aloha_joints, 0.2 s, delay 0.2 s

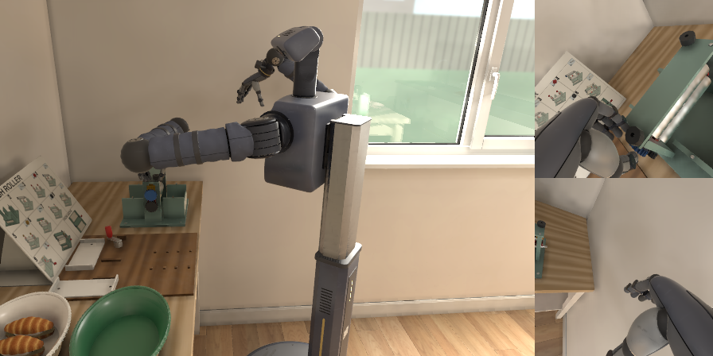R joints 80 73 -42 120 -100 98 -139, 457 -337 416, 0 0 -100, 100 0 0, 96, tips 15 -12 123, 21 106 124, 4 106 125, -13 107 122, -28 104 102. L joints 79 40 -85 112 44 -91 88, 552 153 197, 0 1 -100, -96 -29 0, 30, tips 15 -25 124, 21 -69 126, 4 -69 125, -12 -70 122, -28 -72 110. Torso joints 818. Base. Camera -498 1188 731, 46 -82 -34, -86 -50 4
[1.374, 0.705, -1.479, 1.962, 0.769, -1.580, 1.532, 0.31, 0.015, -0.025, 0.124, 0.021, -0.069, 0.126, 0.004, -0.069, 0.125, -0.012, -0.070, 0.122, -0.028, -0.072, 0.110, 1.391, 1.281, -0.734, 2.100, -1.739, 1.704, -2.428, 1.00, 0.015, -0.012, 0.123, 0.021, 0.106, 0.124, 0.004, 0.106, 0.125, -0.013, 0.107, 0.122, -0.028, 0.104, 0.102, 0.818, 0.000, 0.000, 0.000]

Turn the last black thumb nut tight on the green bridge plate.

[1.366, 0.620, -1.475, 1.944, 0.757, -1.630, 1.575, 0.31, 0.015, -0.025, 0.124, 0.022, -0.069, 0.126, 0.004, -0.069, 0.125, -0.012, -0.070, 0.122, -0.028, -0.072, 0.110, 1.385, 1.289, -0.734, 2.096, -1.737, 1.696, -2.436, 1.00, 0.015, -0.012, 0.123, 0.021, 0.106, 0.124, 0.004, 0.106, 0.125, -0.013, 0.107, 0.122, -0.028, 0.104, 0.102, 0.818, 0.000, 0.000, 0.001]
